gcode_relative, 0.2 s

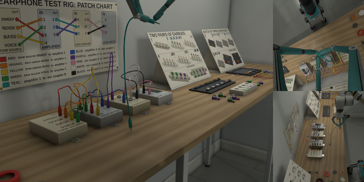R 486 -42 296, -8 -5 -100, 85 52 -9, 12, tips 0 -16 165, 10 5 166, -9 4 166. Base. Camera 66 516 318, 62 -75 -25, -77 -64 0

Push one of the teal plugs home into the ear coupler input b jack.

G91 G1 X-3.6 Y-5.5 Z8.3 A0.1 B-0.1 C-0.5 S0.0
